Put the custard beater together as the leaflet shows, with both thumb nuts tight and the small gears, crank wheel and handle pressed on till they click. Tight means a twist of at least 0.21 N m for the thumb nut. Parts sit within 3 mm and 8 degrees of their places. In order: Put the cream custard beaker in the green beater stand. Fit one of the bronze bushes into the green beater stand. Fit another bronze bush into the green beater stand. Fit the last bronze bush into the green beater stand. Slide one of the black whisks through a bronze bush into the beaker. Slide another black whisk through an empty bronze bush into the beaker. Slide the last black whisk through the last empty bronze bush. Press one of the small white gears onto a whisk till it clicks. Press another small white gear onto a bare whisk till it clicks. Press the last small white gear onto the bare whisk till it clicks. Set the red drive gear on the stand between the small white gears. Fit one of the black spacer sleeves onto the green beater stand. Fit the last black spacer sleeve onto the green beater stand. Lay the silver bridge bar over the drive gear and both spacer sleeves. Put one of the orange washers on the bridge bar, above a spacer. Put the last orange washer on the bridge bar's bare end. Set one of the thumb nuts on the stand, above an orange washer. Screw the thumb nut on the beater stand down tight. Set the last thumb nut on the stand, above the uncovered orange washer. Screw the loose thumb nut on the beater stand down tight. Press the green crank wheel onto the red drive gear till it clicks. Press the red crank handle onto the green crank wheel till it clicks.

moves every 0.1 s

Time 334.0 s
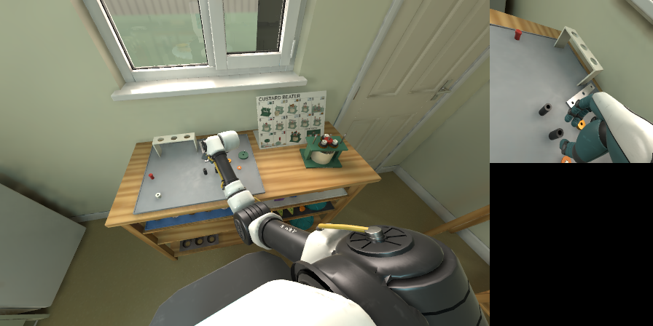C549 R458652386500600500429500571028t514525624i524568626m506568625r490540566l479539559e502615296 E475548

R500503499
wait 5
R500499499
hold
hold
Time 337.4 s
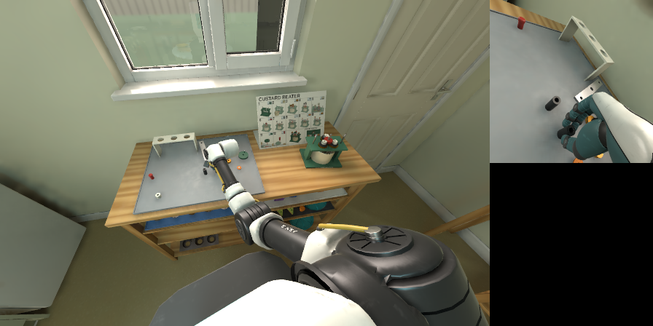C549 R457662386500600500429500570010t515532624i525557626m506558625r490540561l479539555e502615296 E475548

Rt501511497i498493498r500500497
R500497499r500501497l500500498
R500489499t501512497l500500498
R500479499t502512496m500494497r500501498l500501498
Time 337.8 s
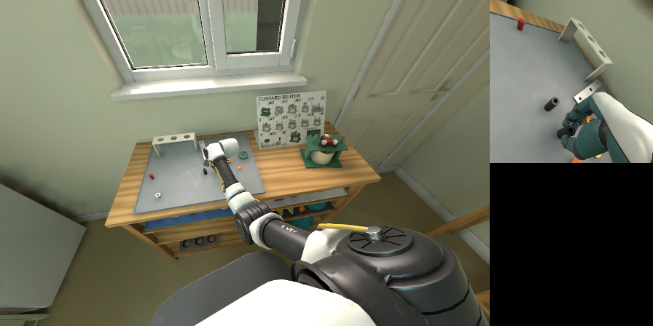C549 R457659386500600500429500570010t515532624i524557626m506558625r490540558l479539553e502615296 E475548

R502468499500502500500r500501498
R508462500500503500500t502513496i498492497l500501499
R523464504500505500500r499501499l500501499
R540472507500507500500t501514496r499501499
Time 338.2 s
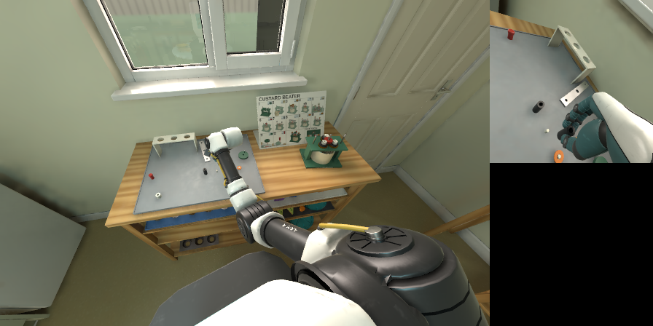C549 R464646388500600501433500574009t516533624i524555625m506558625r490541557l479541551e503615297 E475548

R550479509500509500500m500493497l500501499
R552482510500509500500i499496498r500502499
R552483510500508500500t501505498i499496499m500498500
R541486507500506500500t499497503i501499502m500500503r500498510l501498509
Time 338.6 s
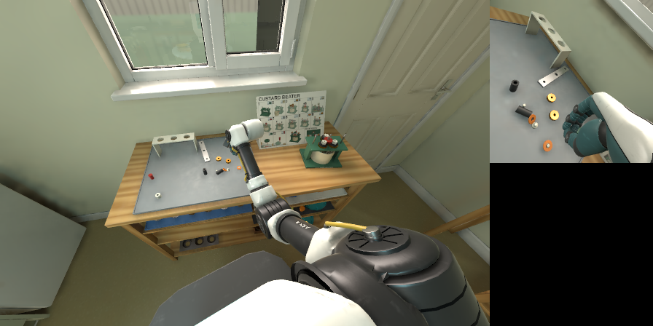C549 R486639392500600501443499582000t516542622i523552624m506552623r490543556l478541551e517618300 E475548

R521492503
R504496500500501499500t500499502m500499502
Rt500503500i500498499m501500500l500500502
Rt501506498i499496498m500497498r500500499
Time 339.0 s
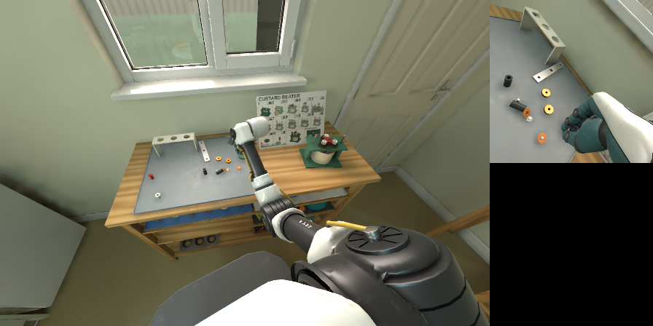C549 R488638393501600501444500583000t515540624i524550626m506552625r490540566l479539560e521618302 E475548

Rt501511496i498494497m500495497r500500497l500500497
Rt501509497i499496498m500497499r500500498l501500498
Rt501505498i500501500m500496498r500500498l501500498
Rt500489503i502516504m498490489
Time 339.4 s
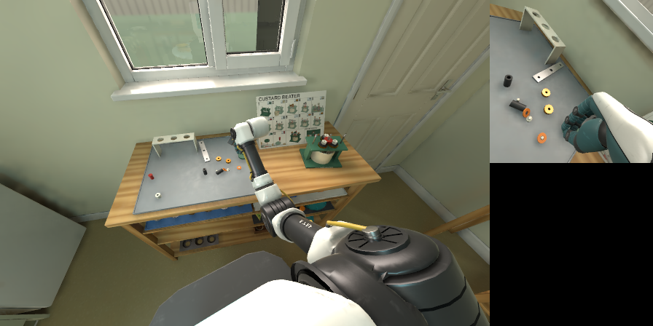C549 R488638393501600500444500583000t515542624i524551625m507550624r490540563l479539557e521618302 E475548

Rt499469504i497536504m498486472r500500501
Rt498456501i494547499m498491459r500500502l500500501
Rt500460497i492537495m501501464l500500502
Rt501472495i494522494m502506479r500500502
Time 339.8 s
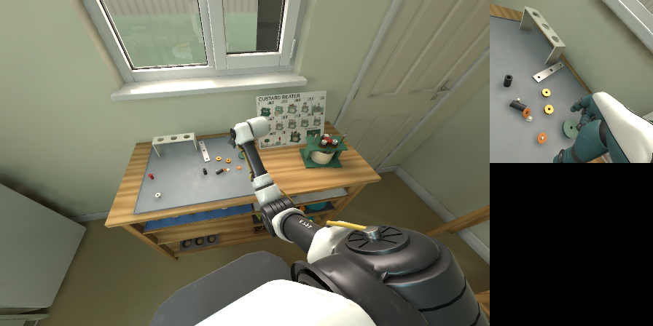C549 R488638393501600500444500583057t515497625i518599626m505541580r490540565l479539559e521618302 E475548

Ri496510497
Ri498503499m501502497l500500501
Ri499501500
Rt500504501i500496501
R493502497498499503500t500517502i500482502
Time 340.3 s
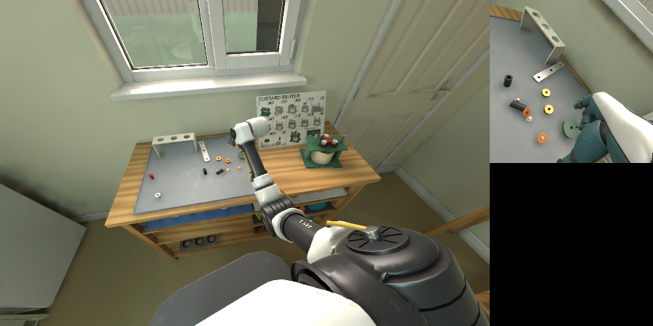C549 R488638393501600501444500583071t515488623i515605624m507544575r490540566l479539560e521618302 E475548

R484508495495497507500i500483501
R475514494492495510500t500513500i500487500
R468518493489494513500t500509500i500489500
R465520493488494515500t500511499i500487500
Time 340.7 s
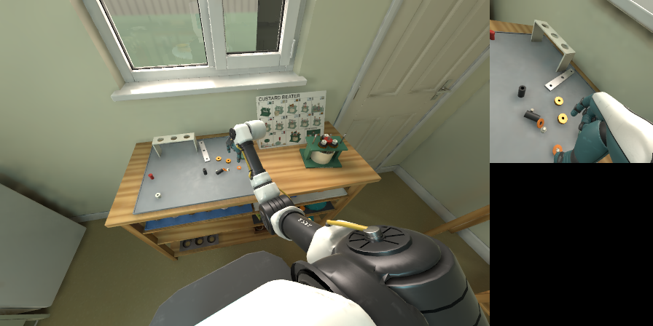C549 R479644391488599489439501579043t515506625i515585625m507544575r490540566l479539560e519616303 E475548

R465521492489494515500t500513500i500488500
R469521493490494514500t500511500i500490500
R473521494490495513500t500509500i500495500
R482519496493497510500t500499500i500498500
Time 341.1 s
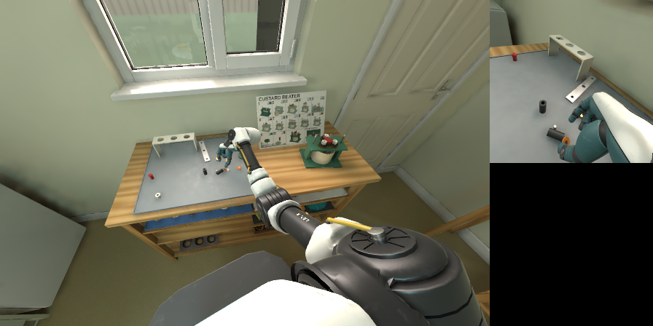C549 R465653388470591472432501574022t515520625i515572625m507544575r490540566l479539560e517612307 E475548

R492517497496498506500t500504499i500493499m500500498r500500499l500500499
R499511498t500499500i499500500m499500500r500501500l501500500
Rt500506499i500495499m500500499r500500499l500500499
R500499499500500500500t500499500i500501500m500500501r500500501l500500501
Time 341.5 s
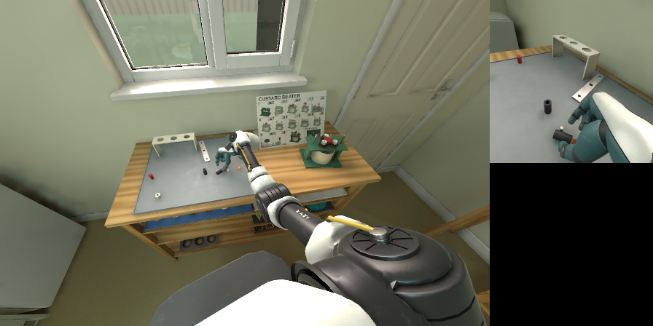C549 R463658387466588468431500572020t515521624i515569625m506544574r490540566l479539559e517611309 E475548

Rt500505499i500495499m500500499r500500499l500500499
Rt500500501i500503501m500500501r500500501l500500501
R499500498
R499507498
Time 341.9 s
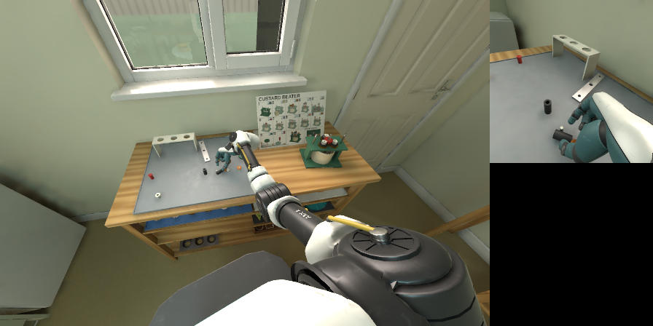C549 R463658387466588467431500572018t515523624i515569626m506543574r490540566l479539560e517610309 E475548

R499513497
R499514498
R499512498
R500510499
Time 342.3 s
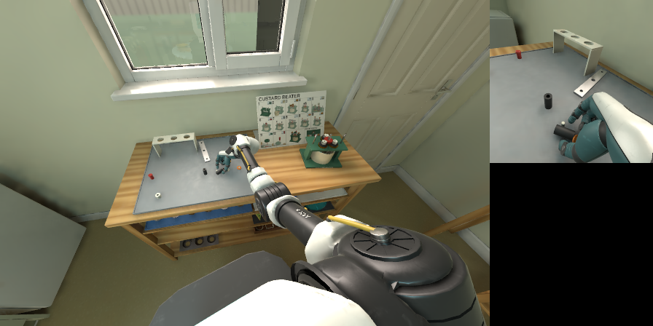C549 R463665387466588467431500572019t515523625i515570626m506544574r490540566l478539560e516610310 E475548

R500507499
hold
hold
Rt499504500i500497500
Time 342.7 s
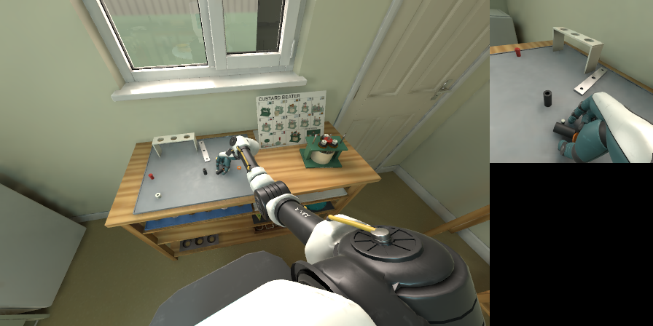C549 R463666387466588467431500572019t516523625i516570626m506544574r490540566l478539560e516609311 E475548

Rt499507500i500494500
hold
Rt499507499i500494499
Rt499506499i500494499
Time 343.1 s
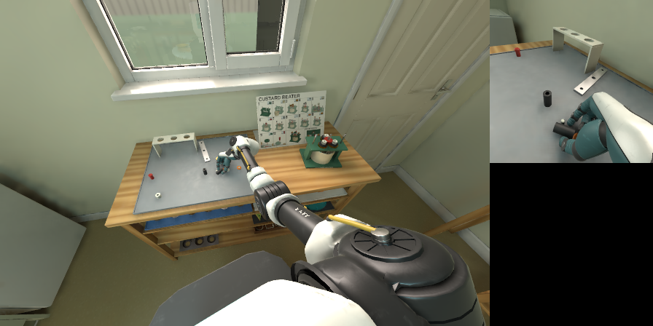C549 R463666387466588467431500572009t517529625i516564625m506544574r490540566l478539560e516609311 E475548

Rt498506500i500494500
Rt498504500
Rt498502499i500499499
Rt499507497i501494497m500500498r500500498l500500498
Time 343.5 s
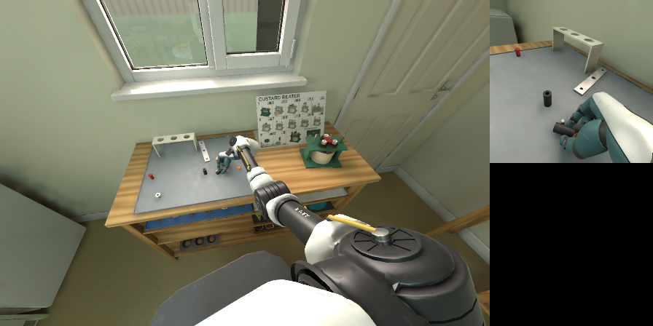C549 R463666387466588467431500572006t517531625i516561625m506544575r490540566l478539560e516609311 E475548

Rt500513496i502489496m500500497r500500497l501500497
Rt500514495i502488496
Rt500514496m500500497r500500497l501501497
Ri502488496m500500497r500500497
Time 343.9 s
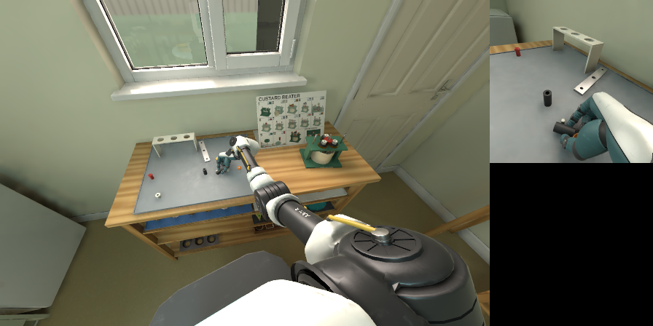C549 R463666387466588467431500572004t517532624i516560625m507544571r490540563l479540556e516609310 E475548

Rm500500497r500500497l500500498
Rm500500497r500500497l500500498
hold
R500498497m500500497r500501497l500501498
R500494495
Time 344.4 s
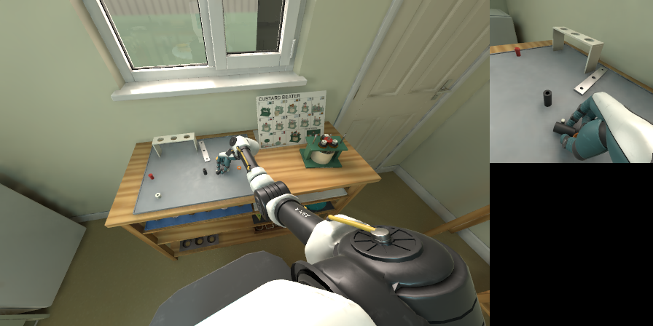C549 R463666387466588467431500572004t517533624i516560625m507544567r490540559l479540554e516609310 E475548

R500491492t500510497i501490497m500500497r500501498l500501498
R501492487t500505499i500494499m500500497r500501498l500501498
R501496482i500495499m500501498l500501499
R501498479i501494498m500501500r499501500
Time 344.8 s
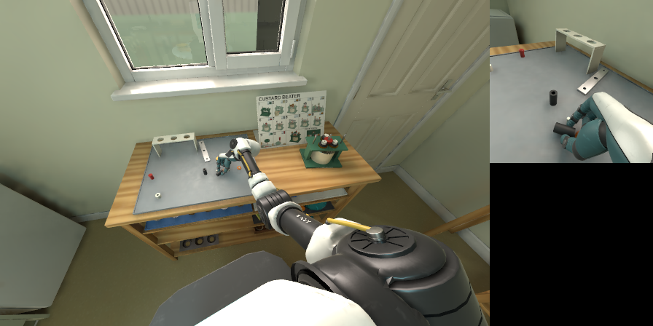C549 R463664382466588468431500572005t516532624i515561625m507544564r490541557l478542551e518615304 E475548

R501498478l500500501
R502498477i501495498m500500501
R502498476t501506498
R502499474r500500501
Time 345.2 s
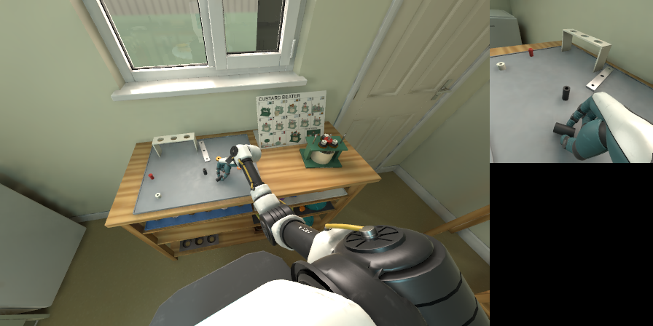C549 R464664373466588468431500572006t516532624i516561625m507545564r490542557l478542552e521622296 E475548

R502498472
R503495470m500500501
R502489473t501507498i501493498r500501500
R501479484t501509498i501491498m500500499r500501499l501500499
